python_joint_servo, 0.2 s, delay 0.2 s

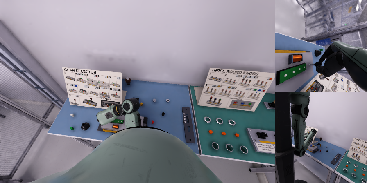R joints -14 -6 130 55 -104 -104, 367 252 950, 39 43 -82, -66 75 8, 5, tips 20 38 148, 21 70 150, 8 54 76, -14 51 68. Torso joints 677. Base. Camera 102 8 1647, 58 6 -81, 11 -99 0
arm.servo_j([-0.240, -0.109, 2.261, 0.953, -1.815, -1.822])
arm.gripper.move(0.005)
arm.move_thumb(0.020, 0.038, 0.148)
arm.move_index(0.021, 0.070, 0.150)
arm.move_middle(0.008, 0.054, 0.076)
arm.move_ring(-0.014, 0.051, 0.068)
torso.move(0.677)
base.move(0.000, 0.000, 0.000)

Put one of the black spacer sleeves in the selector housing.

arm.servo_j([-0.241, -0.144, 2.202, 0.936, -1.759, -1.900])
arm.gripper.move(0.000)
arm.move_thumb(0.022, 0.051, 0.144)
arm.move_index(0.024, 0.057, 0.145)
arm.move_middle(0.008, 0.053, 0.077)
